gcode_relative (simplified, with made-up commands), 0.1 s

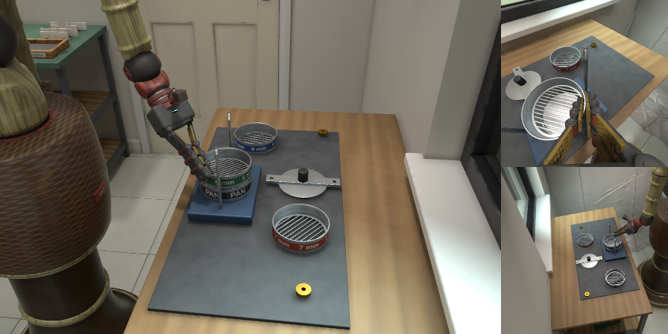R 465 11 117, 55 -40 -73, -59 -81 1, 3. Base. Camera 696 -813 709, -12 81 -57, 99 13 -3

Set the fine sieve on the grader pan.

G91 G1 X-0.2 Y0.0 Z-0.7 A0.0 B0.0 C0.0 S27.2
